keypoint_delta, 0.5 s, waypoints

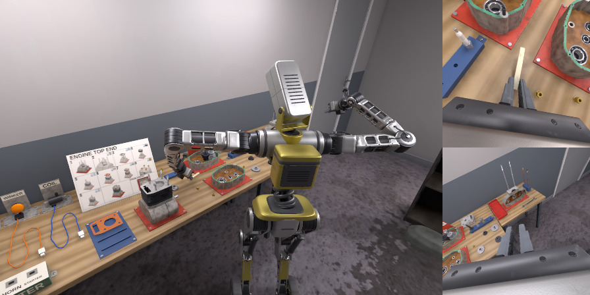R 657 445 1346, -21 57 79, 97 0 25, 14. L -160 841 1176, 31 82 49, 84 0 -54, 11. Base. Camera 893, 2 47 88, 100 -4 0

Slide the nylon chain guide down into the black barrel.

R500500500 L531420579488528410526528416 B500500500
